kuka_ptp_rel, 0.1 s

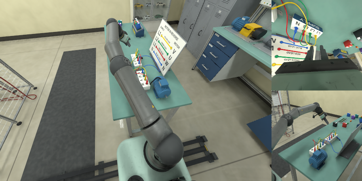R joints -25 65 -56 36 22 69 53, 813 17 195, 35 -46 -82, 79 61 0, 22. Torso joints 450. Camera 5 134 652, 58 -13 -80, -22 -98 0

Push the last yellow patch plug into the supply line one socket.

END
